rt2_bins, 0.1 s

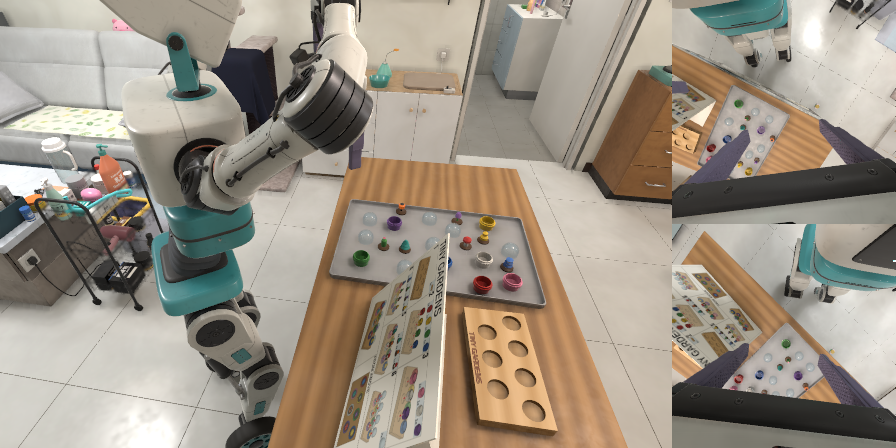R 322 -188 404, 0 0 -100, 0 100 0, 128. L 431 89 468, 0 0 -100, 0 100 0, 128. Base. Camera 3 -835 781, 34 70 -63, 90 -43 0

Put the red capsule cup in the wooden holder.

0 128 128 128 128 128 128 0 128 128 128 128 128 128 0 128 128 129
